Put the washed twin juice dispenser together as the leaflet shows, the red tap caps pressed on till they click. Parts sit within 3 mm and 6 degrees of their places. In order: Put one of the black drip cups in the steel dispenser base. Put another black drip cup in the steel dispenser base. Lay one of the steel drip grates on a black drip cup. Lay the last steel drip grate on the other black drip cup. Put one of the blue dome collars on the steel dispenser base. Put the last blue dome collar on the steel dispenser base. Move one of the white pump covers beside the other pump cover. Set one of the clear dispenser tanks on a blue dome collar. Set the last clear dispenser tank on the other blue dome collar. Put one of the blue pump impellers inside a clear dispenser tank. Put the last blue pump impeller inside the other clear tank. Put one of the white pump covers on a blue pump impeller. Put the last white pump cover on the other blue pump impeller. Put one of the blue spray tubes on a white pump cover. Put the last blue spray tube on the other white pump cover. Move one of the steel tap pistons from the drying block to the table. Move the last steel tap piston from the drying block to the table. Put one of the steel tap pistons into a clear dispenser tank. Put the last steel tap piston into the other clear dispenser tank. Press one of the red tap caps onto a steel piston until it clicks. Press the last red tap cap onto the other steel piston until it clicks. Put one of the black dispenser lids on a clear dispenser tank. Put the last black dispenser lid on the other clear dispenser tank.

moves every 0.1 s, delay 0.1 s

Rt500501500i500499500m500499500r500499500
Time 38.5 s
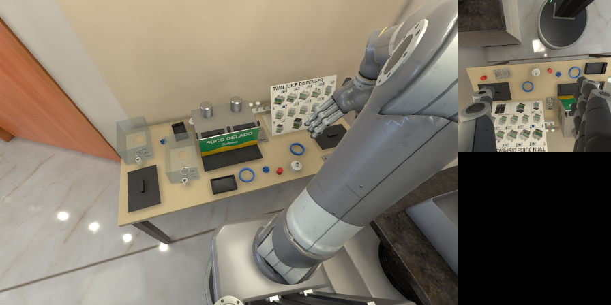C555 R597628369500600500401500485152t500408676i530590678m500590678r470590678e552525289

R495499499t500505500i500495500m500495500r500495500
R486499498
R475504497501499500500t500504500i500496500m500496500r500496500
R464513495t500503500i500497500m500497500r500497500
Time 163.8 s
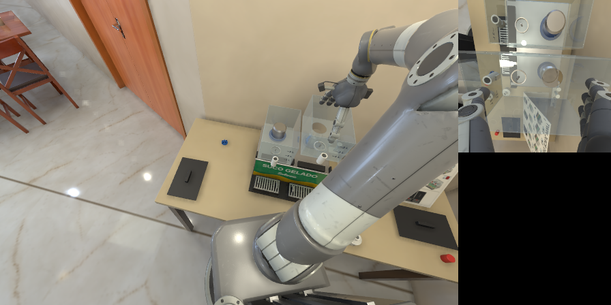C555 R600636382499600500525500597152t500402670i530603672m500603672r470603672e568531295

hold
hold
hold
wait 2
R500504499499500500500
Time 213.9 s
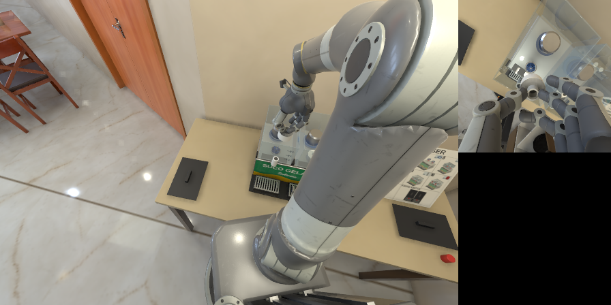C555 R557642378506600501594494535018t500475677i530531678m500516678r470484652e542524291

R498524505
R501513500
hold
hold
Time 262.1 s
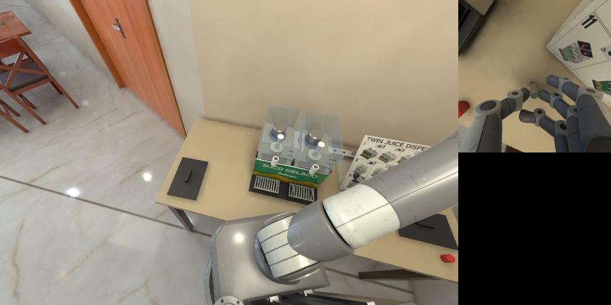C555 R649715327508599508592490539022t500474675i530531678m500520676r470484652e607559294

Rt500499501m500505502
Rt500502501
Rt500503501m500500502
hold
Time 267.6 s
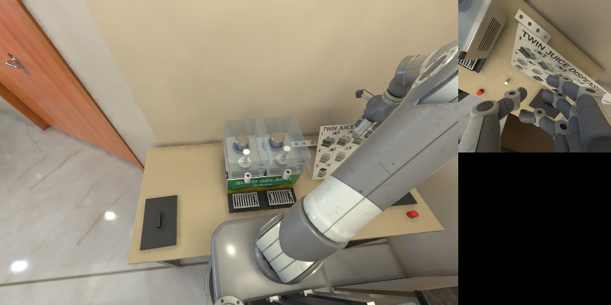C555 R635646382504600507572493569028t500473676i530531678m500525678r470484652e580540304

R494496526500472500500e513512509
R494498526499473500500e513514510
R494499526500473500500
R494500527500473500500
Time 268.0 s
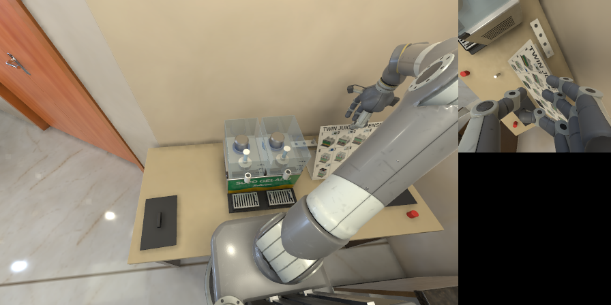C555 R632645394500600507537494593028t500473676i530531678m500525678r470484652e585546309

R494500527500473499500
R493502527500472499500
R493504526500472499500
R494506526500473499500
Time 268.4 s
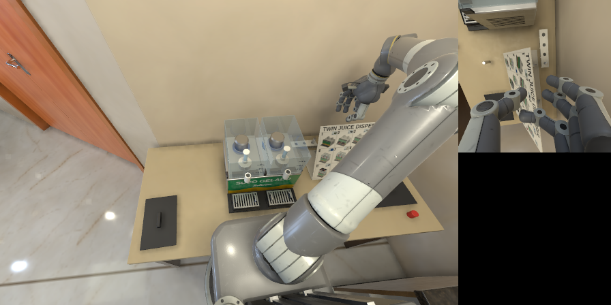C555 R629645406498600506494494600028t500473676i530531678m500525678r470484652e588553317

R494508526500473499500
R493512526500473499500
R494516524500475499500
R496518517500482500500
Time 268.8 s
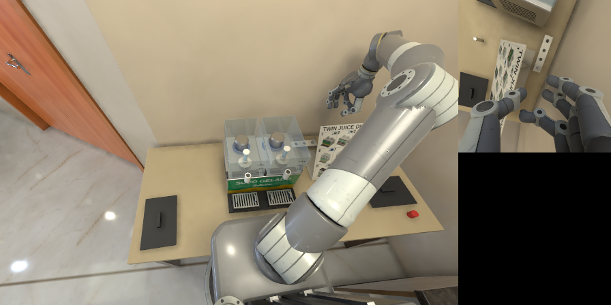C555 R626650417497600504454495589028t500473676i530531678m500525678r470484652e590564326

R498517509500490500500
R499510503
hold
hold
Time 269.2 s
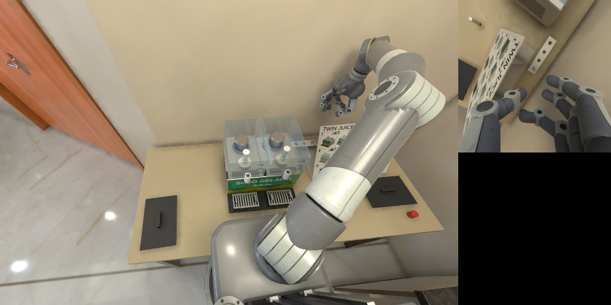C555 R625656421497600504442495582028t500473676i530531678m500525678r470484652e591567329

hold
R500504503
R500508506
R499512506
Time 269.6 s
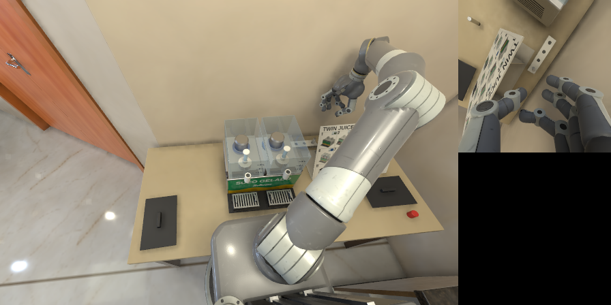C555 R625657422497600504443495582028t500473676i530531678m500525678r470484652e591569330

R499515504
R500517502
R500518501
R500518500e506506499
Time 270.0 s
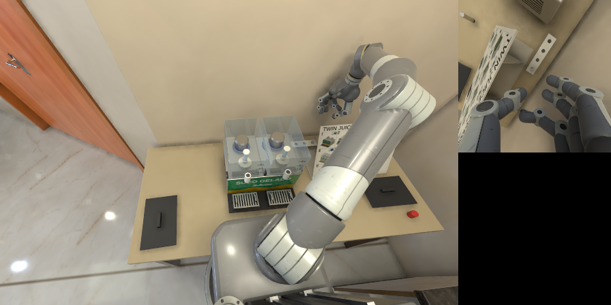C555 R625664424497600504443495582028t500473676i530531678m500525678r470484652e592572332

R500518499e506506499
R500518500e504507500
R500518500
R500519500
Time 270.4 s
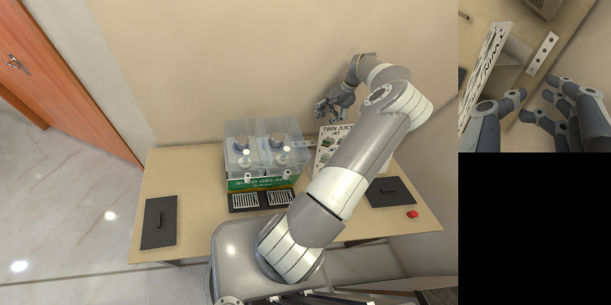C555 R625672424497600504443495582028t500473676i530531678m500525678r470484652e594576332

R500518500
R500518500
R500519500
R500519500
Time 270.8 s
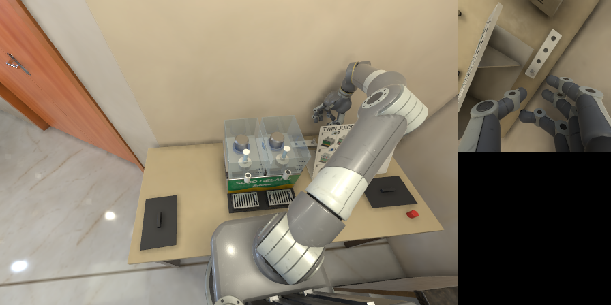C555 R625681424497600504443495582028t500473676i530531678m500525678r470484652e595580334

R500518500
R499518500
R499518500
R500518500
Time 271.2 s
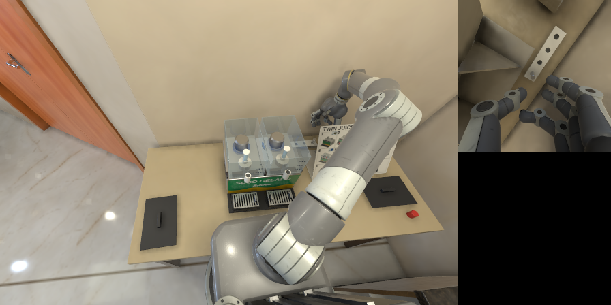C555 R625689424497600504443495582028t500473676i530531678m500525678r470484652e596584335

R500519500
R500518500
R500518500501500499500
R500518500
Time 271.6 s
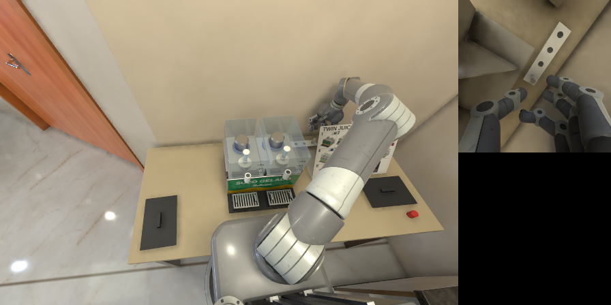C555 R625698424497600504443495582028t500473676i530531678m500525678r470484652e597588336

R500518500
R500519500
R500519500
R500517500500500500500
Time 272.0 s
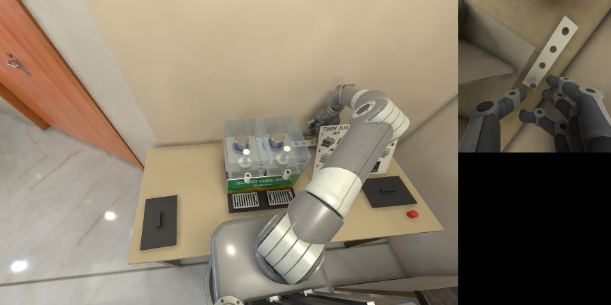C555 R625706424497600504442495582028t500473676i530531678m500525678r470484652e597593338

R500516500
R500513500
R500510500
R500505500
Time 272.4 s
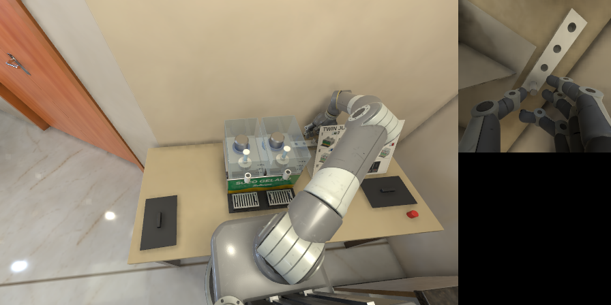C555 R625713424497600504443495582028t500473676i530531678m500525678r470484652e597597339

hold
hold
hold
Rt500508500m500488497
hold
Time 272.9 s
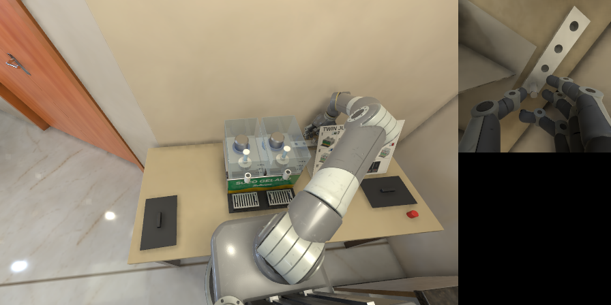C555 R625714424497600504443495582028t500473676i530531678m500524678r470484652e598597339

Rm500489497
Rm500490498
Rt500505500m500490497
Rt500507499
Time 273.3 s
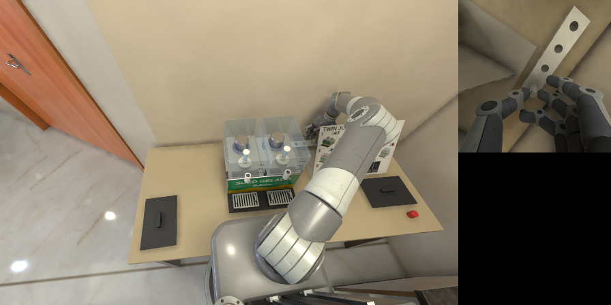C555 R625714424497600504442495582012t500478676i530531678m500514676r470484652e598597339

Rt500510498
Rt500512497
Rt500513496
Rt500513495
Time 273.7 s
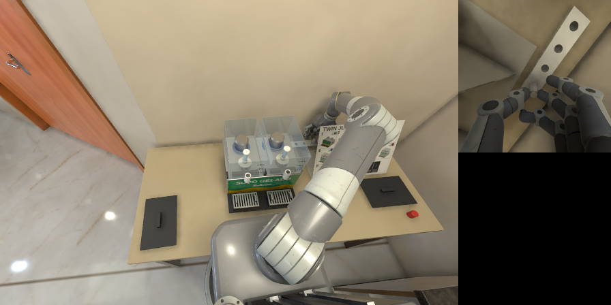C555 R625713424497600504442495582011t500481677i530531678m500515677r470484652e598597339

hold
hold
R500494500
R500488500
